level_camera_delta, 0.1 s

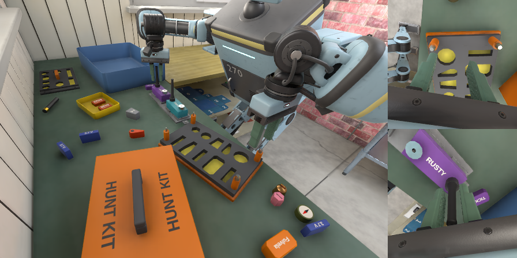R -141 332 772, 0 100 0, -100 0 -6, 22. L 187 282 336, 1 100 0, -83 0 -56, 45. Base. Camera 419, 4 62 78, 100 -7 0

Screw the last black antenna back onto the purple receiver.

R500500500500496500500 L500500500 B500500500
